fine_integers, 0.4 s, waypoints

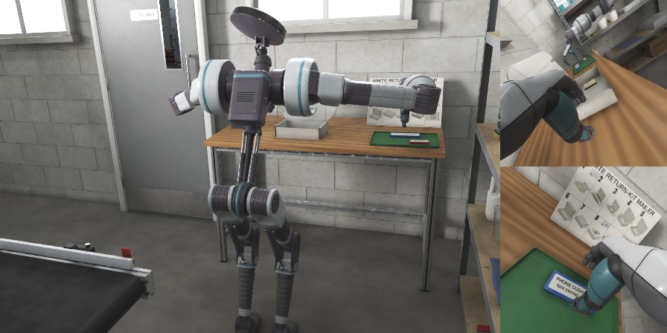R 801 -567 909, 2 0 -100, 100 4 2, 86, tips 21 5 153, 30 112 155, 6 111 155. L 769 225 954, -1 -27 -96, 2 96 -27, 61, tips 21 -17 153, 30 -98 154, 5 -99 154. Base. Camera -1723 -639 1519, 88 34 -33, 34 -94 -5
80098,-56715,90855,21674,22603,245,8589,2106,505,15308,2991,11162,15484,559,11105,15472,76876,22491,95431,-383,-31060,4253,6083,2094,-1748,15271,2970,-9847,15417,535,-9896,15416,0,0,0

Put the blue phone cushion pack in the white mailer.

78956,-57370,85763,21673,22591,232,8579,2115,501,15304,2998,11193,15489,557,11123,15427,76875,22463,95432,-384,-31059,4250,6121,2104,-1732,15271,2966,-9870,15419,539,-9904,15411,1,-12,-3
